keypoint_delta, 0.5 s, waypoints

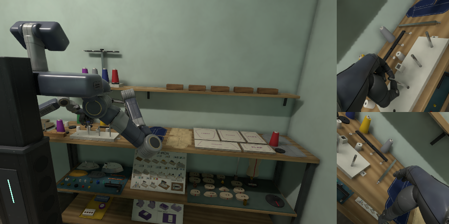R -237 365 1039, -1 100 9, -10 -9 99, 96, tips 15 -12 123, 21 106 124, 4 106 125, -13 107 122, -28 104 102. L -549 429 1137, 5 100 6, -59 8 -80, 0, tips 18 -35 106, 19 -53 108, 7 -43 64, -10 -41 58, -21 -38 54. Base. Camera 522, 1 27 96, 100 -3 0

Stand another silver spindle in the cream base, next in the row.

Rt500500500i500500500r500500500 L500506502499501495499501495t501494497i501506497m500500500r500500499l501500500 B500500500
